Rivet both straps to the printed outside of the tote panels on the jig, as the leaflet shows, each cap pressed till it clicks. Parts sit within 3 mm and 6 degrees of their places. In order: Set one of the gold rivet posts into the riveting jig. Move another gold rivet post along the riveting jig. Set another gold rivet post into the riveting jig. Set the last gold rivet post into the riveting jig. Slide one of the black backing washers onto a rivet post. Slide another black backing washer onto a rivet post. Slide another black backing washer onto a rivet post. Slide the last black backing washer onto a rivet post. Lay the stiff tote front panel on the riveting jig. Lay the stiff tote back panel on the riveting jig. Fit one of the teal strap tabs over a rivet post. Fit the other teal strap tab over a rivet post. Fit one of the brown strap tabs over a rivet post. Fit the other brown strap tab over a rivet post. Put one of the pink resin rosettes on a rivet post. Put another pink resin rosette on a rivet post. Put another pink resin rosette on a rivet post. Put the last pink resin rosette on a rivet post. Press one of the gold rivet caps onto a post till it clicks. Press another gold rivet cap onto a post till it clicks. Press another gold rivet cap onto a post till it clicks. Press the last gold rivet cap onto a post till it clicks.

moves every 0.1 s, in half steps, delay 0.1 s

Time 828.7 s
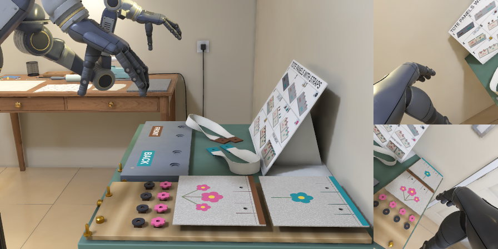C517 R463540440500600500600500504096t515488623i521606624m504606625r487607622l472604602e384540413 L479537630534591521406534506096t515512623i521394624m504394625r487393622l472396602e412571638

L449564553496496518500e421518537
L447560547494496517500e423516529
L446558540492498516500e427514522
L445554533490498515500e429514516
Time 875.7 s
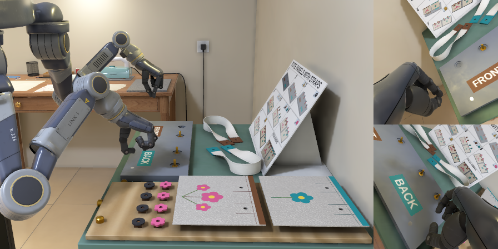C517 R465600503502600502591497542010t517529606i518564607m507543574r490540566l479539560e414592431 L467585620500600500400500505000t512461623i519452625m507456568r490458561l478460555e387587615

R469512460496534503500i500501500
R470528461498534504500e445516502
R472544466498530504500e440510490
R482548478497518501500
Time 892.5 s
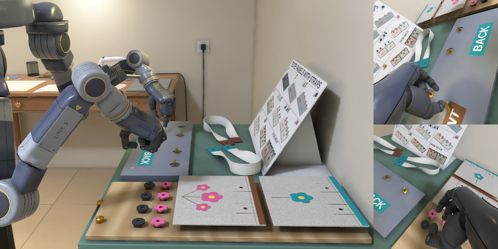C517 R471585475488592536598505520013t517527606i518566608m506543574r490540566l478539560e405597434 L477600576504600497427505568011t514471625i515435626m507456574r490460566l478461559e395592607

R476500396484508496500e475498483
R476500396484510496500e475498483
R478500397483510498500
R478500397483508498500
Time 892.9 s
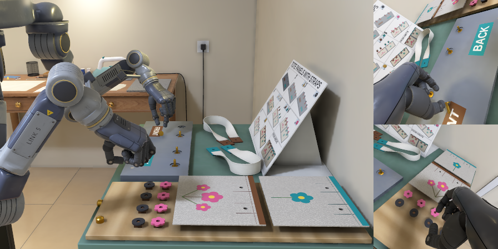C517 R466585449493597524599504511013t517527606i518566608m506543574r490540566l478539560e399597430 L477600576504600497427505568011t514471625i515435626m507456574r490460566l478461559e395593607

R477498399484508496500
R475498398484510496500
R475500398483510498500
R477500399483510498500e478490478
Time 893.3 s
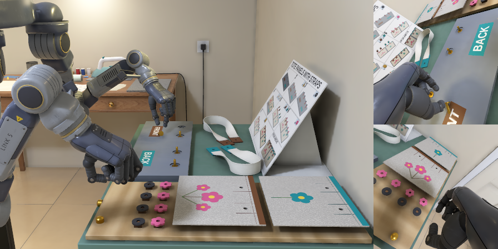C517 R462585425497599513600502504013t517527606i518566608m506543574r490540566l478539560e394596427 L477600576504600497427505568011t514471625i515435626m507456574r490460566l478461559e395592607

R478498404486510497500 Lt501500500
R482498424488508496500
R487500446490504497500
R492500471494502499500 L499500502
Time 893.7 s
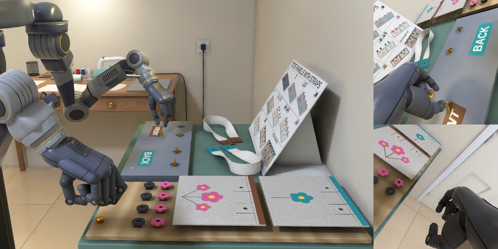C517 R457585404500600503600500496013t517527606i518566608m506543574r490540566l478539560e390594423 L477600576504600497427505568010t515471625i515435626m507456574r490460566l478461559e395592607

hold
hold
hold
hold
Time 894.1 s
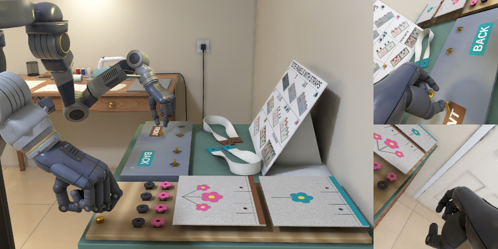C517 R457585400500600500600500495013t517527606i518566608m506543574r490540566l478539560e389594422 L477600576504600497427505568010t515471625i515435626m507456574r490460566l478461559e395592607

hold
R498498504
hold
R498500504
hold
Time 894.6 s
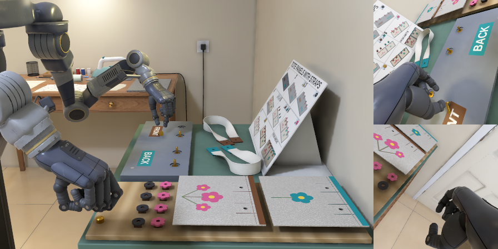C517 R457585401500600500600500496013t517527606i518566608m506543574r490540566l478539560e389594422 L477600576504600497427505568010t515471625i515435626m507456574r490460566l478461559e395592607

hold
L497484501
L502468501
L524470501
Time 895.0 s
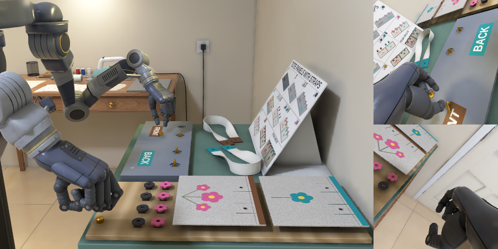C517 R457585401500600500600500496013t517527606i518566608m506543574r490540566l478539560e389594423 L477598576504600497427505568010t515471625i515435626m507456574r490460566l478461559e396592608

L546478503
L545488500
L531496500
L515500501
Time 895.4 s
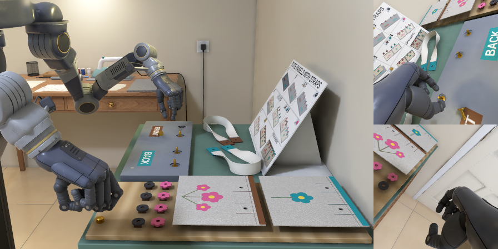C517 R457585401500600500600500495013t517527606i518566608m506543574r490540566l478539560e389594423 L485594576503600497427505568010t515471625i515435626m507456574r490460566l478461559e404587613

hold
hold
L498498499
Li500499500
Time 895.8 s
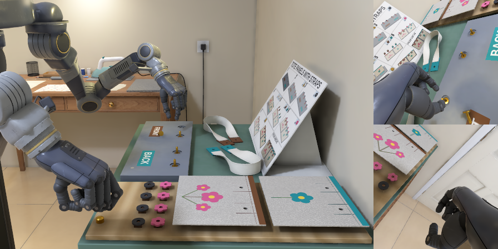C517 R457585401500600500600500495013t517527606i518566608m506543574r490540566l478539560e389594423 L487594576503600497427505568010t515471625i515435626m507456574r490460566l478461559e406586614

Lt500504501i500494501
Lt499516502i499480502
Lt499530501i499468500
Lt500532498i500469496
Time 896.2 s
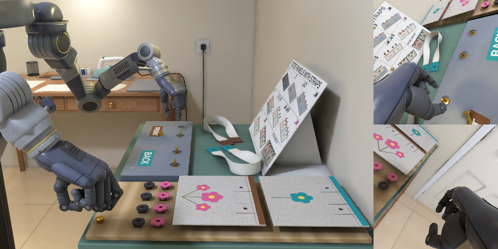C517 R457585401500600500600500495013t517527606i518566608m506543574r490540566l478539560e389594423 L487594576504600497427505568028t515481626i514420628m507456574r490460566l478461559e406586614

Lt501525496i501479495
hold
hold
Li500500501
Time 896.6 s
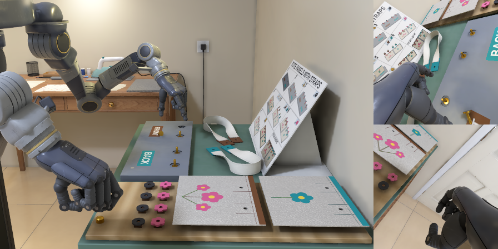C517 R457585401500600500600500495013t517527606i518566608m506543574r490540566l478539560e389594423 L487594576504600497427505568071t515511623i515394623m507456574r490460566l478461559e406586614

hold
hold
L494500504497492501500t500494501i500503501
L490500506496482500500t500485501i500509501
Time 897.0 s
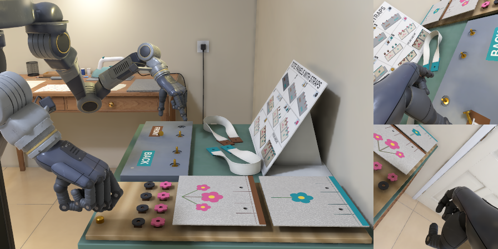C517 R457585401500600500600500495013t517527606i518566608m506543574r490540566l478539560e389594423 L487594576503600496426505567070t515512623i515396624m507456574r490460566l478461559e406586614

L487502509493472501500t500485499i500512501e473516487
L484502510490466502500t500487494i500512498
L483502512490466502500t500488487i500511491
L483502512492466503500t500489485i501512483
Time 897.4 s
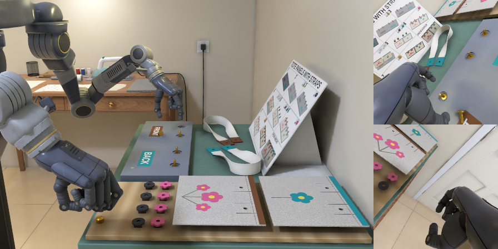C517 R457585401500600500600500495013t517527606i518566608m506543574r490540566l478539560e389594423 L484594578504600491413508549044t516493620i515411624m507456574r490460566l478461559e400590610

L484502510492464503500t501489488i501510485
L484502510492464503500t501488494i501509491
L483502512492464503500t501488498i501510498
L483502512492464503500t501492500i501509500
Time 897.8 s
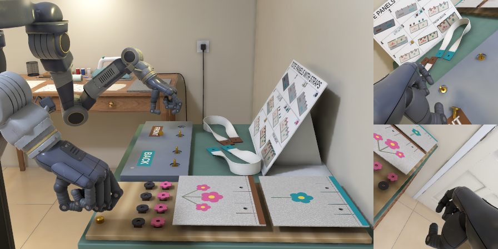C517 R457585401500600500600500495013t517527606i518566608m506543574r490540566l478539560e389594423 L481595580505599485403509522022t517478607i516426607m507456574r490460566l478461559e395595602

L484502510492466503500t500500499i500503499m500500499r500500499l501500499
L484502510492466503500t499506500i500503500m499500500r500499500l501500500
L481502511492466503500t500501500i500503500r500499500
L481502511492464503500t500498500m500500501r500500501e485514459
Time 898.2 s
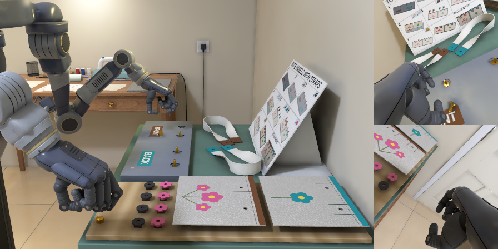C517 R457585401500600500600500495013t517527606i518566608m506543574r490540566l478539560e389594423 L477595582508598481400507495017t517476606i517433607m506456574r490460566l479461559e391599593

L483502512492464503500t501496500e487512460
L484504510490466502500t500498499i500503499r500501500e490512457
L484506510490466502500t501493498i502508497m500500498r500500497l500500498
L485512508492464503500t500499500i500501500m500500499r500500499l500501500
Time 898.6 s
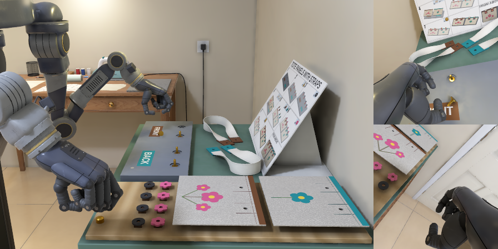C517 R457585401500600500600500495013t517527606i518566608m506543574r490540566l478539560e389594423 L474596584513596476406504467011t517472606i518436607m506457574r490460566l479461559e388602583

L487528503492466503500t501495499i501504499m500500498r500500498l500500499
L493544496493470501500t500501501i499496502m500500501r500500501l500500501
L499552493497482501500l500500501e493492376
L503548490499494502500e491486415
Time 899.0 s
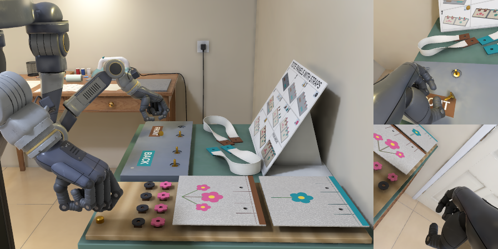C517 R457585401500600500600500495013t517527606i518566608m506543574r490540566l478539560e389594423 L472603584518595474416501445007t518469606i518438607m506457573r490460565l479461559e387604560

L501528494
L500508500
hold
hold
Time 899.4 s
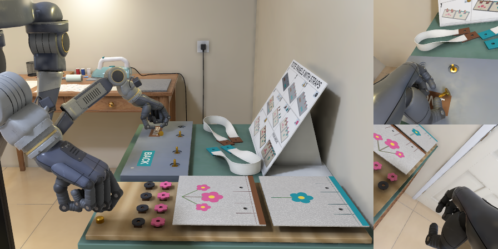C517 R457585401500600500600500495013t517527606i518566608m506543574r490540566l478539560e389594423 L473609583517595474417500444009t517470606i518435608m506457574r490460566l479461559e386602549

L504510493
L508520488
L507524490
L504522493
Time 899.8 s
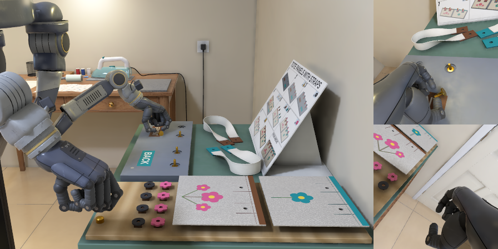C517 R457585401500600500600500495013t517527606i518566608m506543574r490540566l478539560e389594423 L474612581517595474417500445009t517470606i518435608m506457574r490460566l479461559e386602547

L502512496
hold
hold
R499498502 Lt500496500i500504500
Lt500495500i500505500
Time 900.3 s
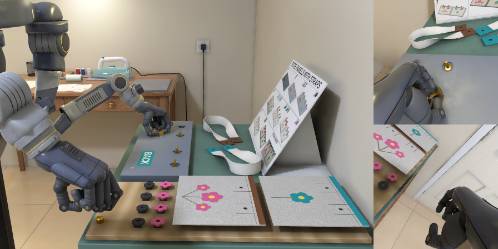C517 R457585401500600500600500495013t517527606i518566608m506543574r490540566l478539560e389594423 L475614580517595474417500444009t517470606i518436608m506457574r490460566l479461559e385601544

Li501505500
Li501505500
Li501505500
L497500501t500499500i500505500
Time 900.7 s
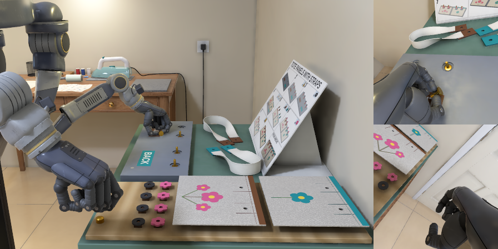C517 R457585401500600500600500495013t517527606i518566608m506543574r490540566l478539560e389594423 L475614580517595474417500444002t518465606i519441608m506457574r490460566l479461559e385601544

Lt500498500i500505500
Lt500497500i500505500
Lt500500499i500501499
Lt501498498i501502497m500500498r500500498l500500498
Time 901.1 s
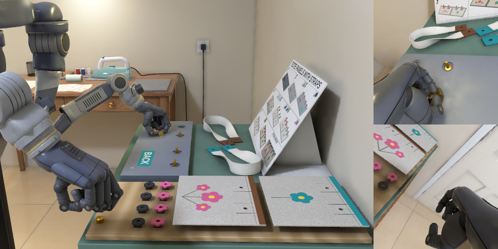C517 R457585401500600500600500495013t517527606i518566608m506543574r490540566l478539560e389594423 L475614580517595474417500444000t517464607i519446609m506457574r490460566l479461559e385601544

Li501503497m500500497r500500497l501500497
Lt500496499m500500497r500500497
Lt500498500i500502500m500500497r500500497l501499497
Lm500500497
